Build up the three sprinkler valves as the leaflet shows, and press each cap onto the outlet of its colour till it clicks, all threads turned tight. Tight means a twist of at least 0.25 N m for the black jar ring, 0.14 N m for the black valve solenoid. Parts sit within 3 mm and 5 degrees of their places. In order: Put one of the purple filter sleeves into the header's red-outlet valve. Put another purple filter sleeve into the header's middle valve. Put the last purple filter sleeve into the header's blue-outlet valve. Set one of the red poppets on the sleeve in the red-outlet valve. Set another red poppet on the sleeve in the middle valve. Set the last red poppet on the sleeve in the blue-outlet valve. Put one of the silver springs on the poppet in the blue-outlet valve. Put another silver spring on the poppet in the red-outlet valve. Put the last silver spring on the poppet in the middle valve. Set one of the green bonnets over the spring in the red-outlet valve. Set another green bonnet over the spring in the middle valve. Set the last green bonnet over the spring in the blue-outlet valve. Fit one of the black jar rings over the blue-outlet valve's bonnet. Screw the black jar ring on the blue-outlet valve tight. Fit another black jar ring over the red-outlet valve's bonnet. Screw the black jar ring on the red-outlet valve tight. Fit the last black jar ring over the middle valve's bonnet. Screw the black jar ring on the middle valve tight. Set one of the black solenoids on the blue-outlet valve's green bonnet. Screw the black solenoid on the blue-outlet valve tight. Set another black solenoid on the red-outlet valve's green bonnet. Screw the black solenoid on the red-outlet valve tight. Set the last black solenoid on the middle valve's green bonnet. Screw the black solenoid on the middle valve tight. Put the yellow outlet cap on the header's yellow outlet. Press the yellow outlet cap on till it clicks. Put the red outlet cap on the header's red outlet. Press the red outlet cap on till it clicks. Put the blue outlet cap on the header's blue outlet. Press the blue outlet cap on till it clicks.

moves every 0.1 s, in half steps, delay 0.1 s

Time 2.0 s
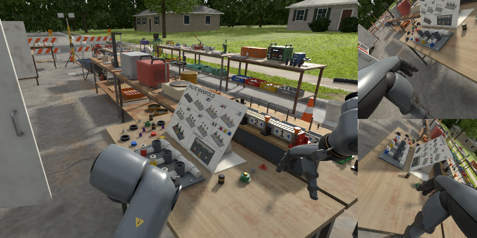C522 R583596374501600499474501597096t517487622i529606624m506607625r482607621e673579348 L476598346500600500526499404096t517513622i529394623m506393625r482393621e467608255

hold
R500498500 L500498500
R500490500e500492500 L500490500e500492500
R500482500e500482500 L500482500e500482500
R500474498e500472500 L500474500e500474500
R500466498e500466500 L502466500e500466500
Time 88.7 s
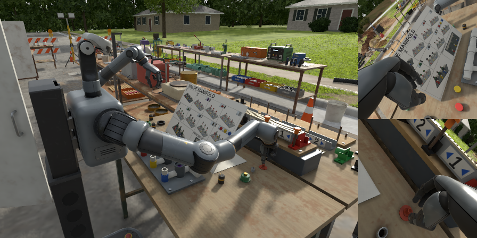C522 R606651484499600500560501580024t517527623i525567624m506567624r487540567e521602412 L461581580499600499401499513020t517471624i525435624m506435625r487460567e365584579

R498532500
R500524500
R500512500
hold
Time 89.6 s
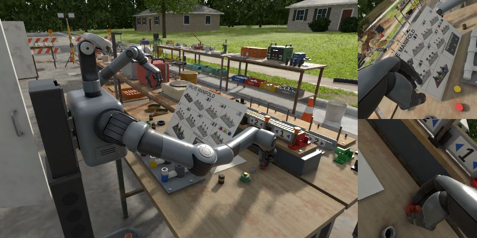C522 R606658485499600501560500580024t517527623i525567624m506567624r487540567e520605413 L461581580499600500401499513020t517471624i525435624m506435625r487460567e365584579

hold
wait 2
Rt500501500i500498500m500498500
Rt500504500i500496500m500496500
Rm500496500
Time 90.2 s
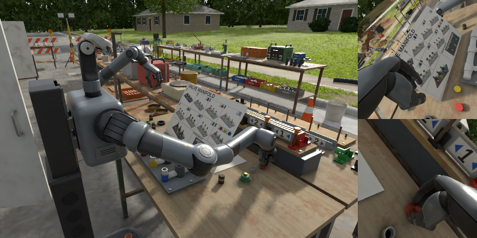C522 R606658484499600501560500580021t517528623i525565624m506565624r487540567e520605413 L461581580499600499401499513020t517471624i525435624m506435625r487460567e365584579

Ri500496500m500496500
Rt500503500i500496500m500496500
Ri500496500m500496500
Rt500503500i500495500m500496500
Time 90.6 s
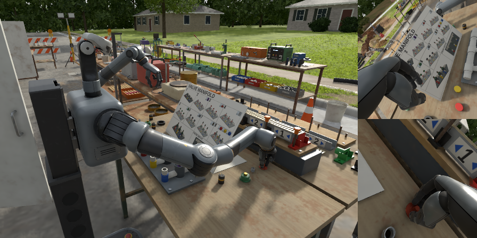C522 R606658484499600501560500580012t517532623i525560625m506560624r487540567e520605413 L461581580499600499401499513020t517471624i525435624m506435625r487460567e365584579

Rt499503500i500495500m500496500
Ri500495500m500496500
Rt500498500i500495500m500501500
Rt500499500m500499500
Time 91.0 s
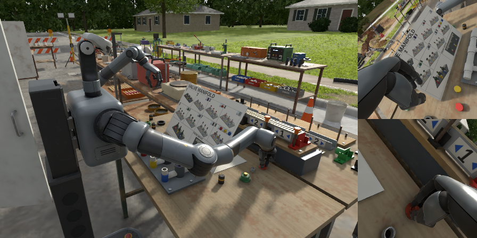C522 R606657485499600501560500580008t517532623i524555625m506558625r487540567e520605413 L461581580499600499401499513020t517471624i525435624m506435625r487460567e365584579

Rt501505499i500499499m500498499r500500499
Rt501508499m500496499r500500497
R500494498t501505499m500498499
R500490500t500504499m500497499r500500497
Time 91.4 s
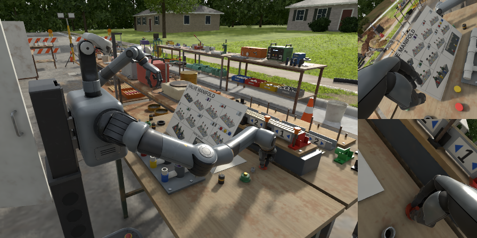C522 R606657484499600501560500580006t517534623i524556624m506558625r487541565e520605412 L461581580499600499401499513020t517471624i525435624m506435625r487460567e365584579

R500492500t500504499i500497499m500496498r500500497
Rm500498499r500500497
Rr500500497
Rt500504499r500501498
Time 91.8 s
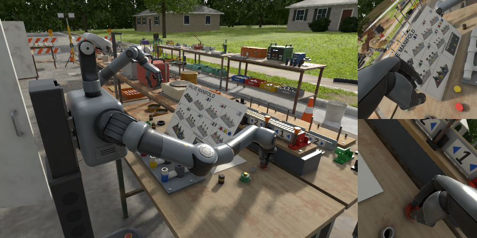C522 R606656484499600501560500580005t517534623i524555624m506556624r487541561e520604412 L461581580499600499401499513020t517471624i525435624m506435625r487460567e365584579

L500498500
R500494500e502486500 L500492500e500494500
R500482500e502476500 L500482500e500484500
R500468500e502468500 L500470498e500472500
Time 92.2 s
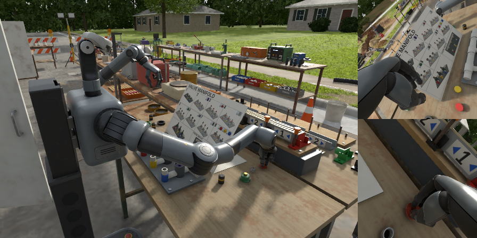C522 R606654485499600501560500580005t517535623i524555624m506556624r487541560e520602412 L461579580499600499401499513020t517471624i525435624m506435625r487460567e365582580

R498458498e502462500 L500460498e500462500
R500448498e502454498 L500450500e500452500
R500448500e502452500 L498448500e500450500
R500452500e502454500 L498452500e500454500
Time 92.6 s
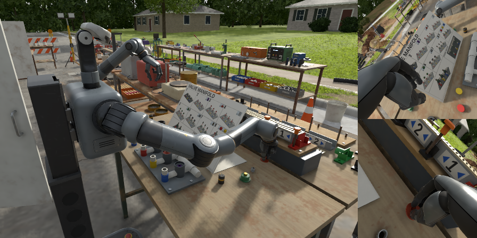C522 R606644484499600501561500580005t517535623i524555624m506556624r487541560e521592412 L461569580499600500401499513020t517471624i525435624m506435625r487460567e366572580

R500456500e500458500 L500456500e500458500
R500458500e500460502 L502460500e500460500
R498460500e500458502 L500460498e500460500
R500458500e500456500 L500456498e500458500
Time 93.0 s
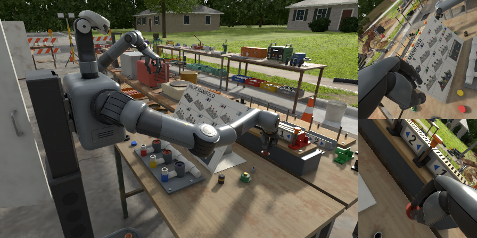C522 R606634484499600500560500580005t517535623i524555624m506556624r487541560e521583412 L461559580499600499401499513020t517471624i525435624m506435625r487460567e366563580

R500458500e500458500 L500458500e500458500
R500458500e500458500 L500458500e500458500
R500458500e500458500 L500458500e500458500
R500458500e500458500 L500458500e500458500
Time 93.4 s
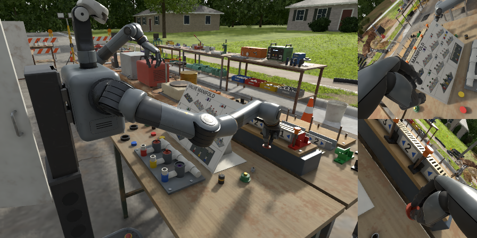C522 R606625485499600501560500580005t517535623i524555624m506556624r487541560e521573412 L461550580499600500401499513020t517471624i525435624m506435625r487460567e366553580

R500460498e500460500 L500460500e498460500
R500464498e500460502 L500464500e498464498
R498472500e499464504 L500472498e496470499
R498484500e498480500 L500484500e498482500
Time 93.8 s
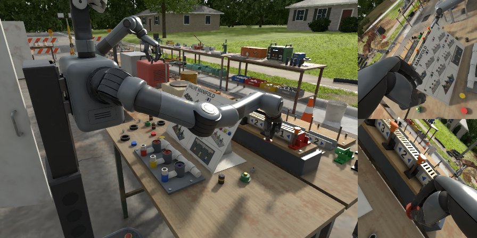C522 R606617484499600501560500580005t517535623i524555624m506556624r487541560e520564412 L461542580499600499401499513020t517471624i525435624m506435625r487460567e365545580

Re502494500 Le498494502
hold
L500498500
hold
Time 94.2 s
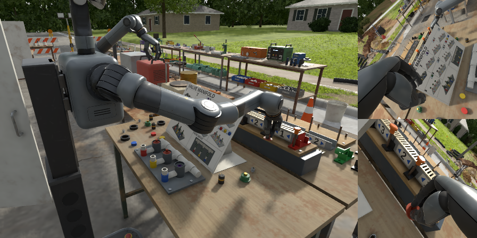C522 R606616484499600501560500580005t517535623i524555624m506556624r487541560e520564412 L461541580499600499401499513020t517471624i525435624m506435625r487460567e365544580

hold
R493478495500494500500
R482462489500490500500
R457466476500488500500
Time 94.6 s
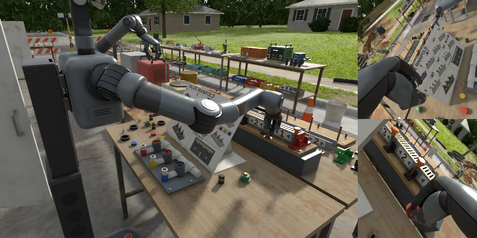C522 R604612483499600501557500582005t517535623i524555624m506556624r487541560e520562409 L461541580499600499401499513020t517471624i525435624m506435625r487460567e365544579

R430480463500484502500
R416496455500482502500t501506498i500497499r500500499
R412508454500482500500r500501498
R407518461500480502500t501507498i500496499m500497499
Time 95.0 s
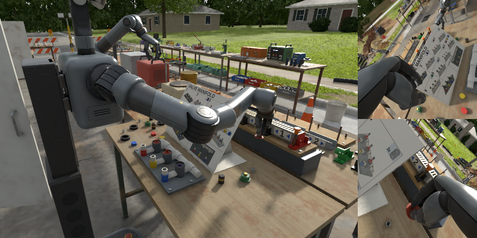C522 R586611474500600500547500588004t517535623i524555624m506556624r487542559e514563389 L461541580499600499401499513020t517471624i525435624m506435625r487460567e365544580

R406522465500478502500r500501498e463484426
R407522469500476502500e463476432
R405522471500476502500
R403522474500476502500
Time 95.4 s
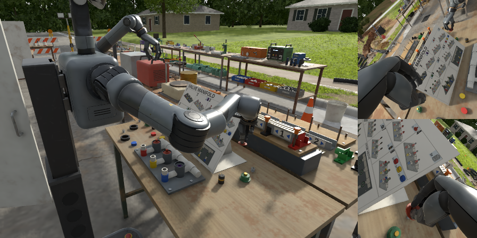C522 R565616467499600500531500595004t517535623i524555624m506556624r486543557e506558374 L461541580499600499401499513020t517471624i525435624m506435625r487460567e365544579

R402522476500476502500
R401522482500476502500
R402522488500476500500
R402522490500476500500t501505499i500497499m500498499
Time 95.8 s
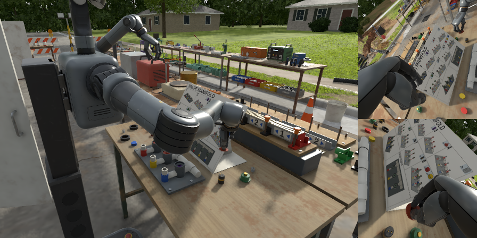C522 R543621463499600500513500599004t517535623i524555624m506556624r486543557e498552364 L461541580499600499401499513020t517471624i525435624m506435625r487460567e365544579

R401522492500476502500t501504499
R400522497500478502500m500499500r500500501
R400522501500478502500t501505499
R403522504500480500500t500504499i500498499r500499501
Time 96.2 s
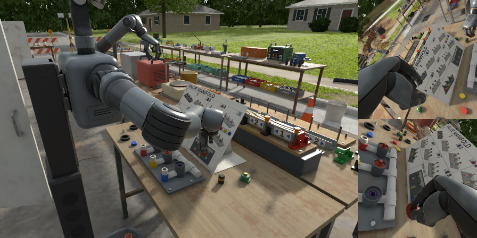C522 R524625462499600500497500600004t517535623i524555624m506556624r486543557e495549361 L461541580499600499401499513020t517471624i525435624m506435625r487460567e365544579

R406522508500482500500
R414520508500482502500
R429520510500482502500
R451526507500486500500
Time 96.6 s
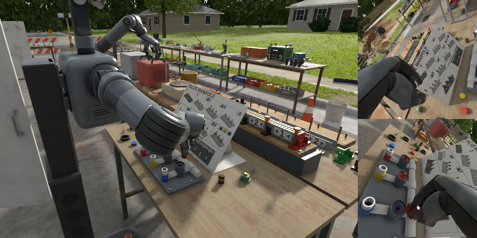C522 R502630464499600500481500598004t517535623i524555624m506556625r487542558e491552359 L461541580499600499401499513020t517471624i525435624m506435625r487460567e365544579

R472528505500488500500
R490518502
R498506500
hold
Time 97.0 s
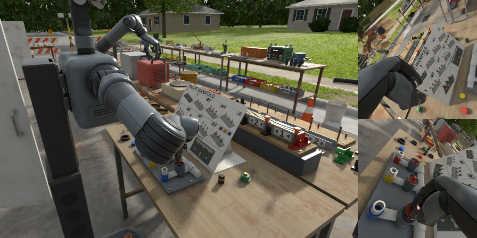C522 R499634465499600500476500597004t517535623i524555624m506556625r487542558e491556360 L461541580499600500401499513020t517471624i525435624m506435625r487460567e365544579

hold
R502510498504500501500
R504522497506500501500
R504524497506502499500
R502518498506502499500
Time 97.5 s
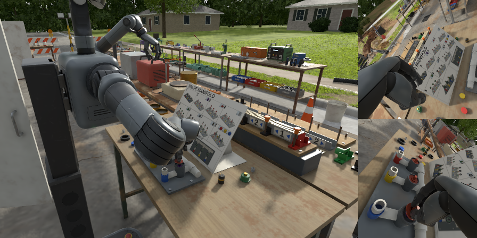C522 R499637465498600503476497597004t517535623i524555624m506556625r487542558e490558359 L461541580499600499401499513020t517471624i525435624m506435625r487460567e365544579

R500514500506500499500
R500512500
R500510500500500500500
R500510500
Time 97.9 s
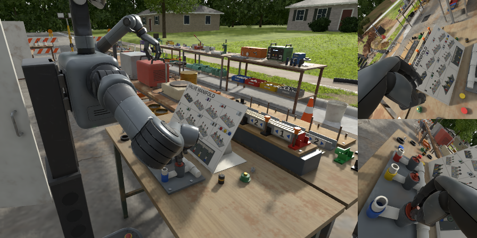C522 R499640464499600506477494597004t517535623i524555624m506556625r487542558e489559359 L461541580499600499401499513020t517471624i525435624m506435625r487460567e365544579

R500508500
Rt501504499m500497498r500500501
Rt501505499i500497499m500496498
Rt501504499m500497499
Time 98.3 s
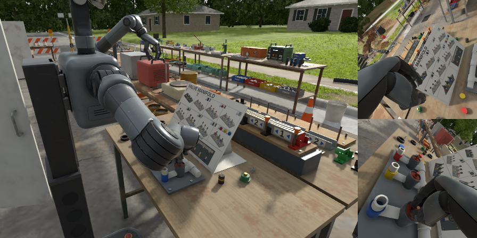C522 R499641465499600506477494597004t517535623i524555624m506556624r487542559e489560359 L461541580499600499401499513020t517471624i525435624m506435625r487460567e365544579

Rt501503499i500498499m500498499
Rt500501500i500499500m500499500
Rt500499500i500501500m500501500
R500500498500498500500t500499500i500502500m500502500
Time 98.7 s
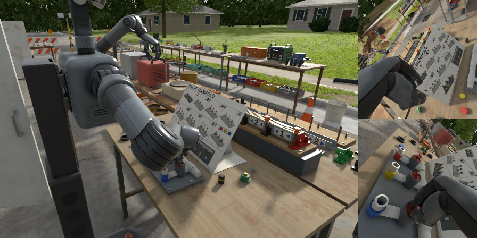C522 R499641465499600506477494597005t517535623i524555624m506556625r487542559e489560359 L461541580499600499401499513020t517471624i525435624m506435625r487460567e365544579

Rt500498500i500502500m500503500
R500500500500498500500t500497500i500503500m500503500
Rt500494500i501508500m500508500r500500501
Rt500489500i501512500m500511500r500499504
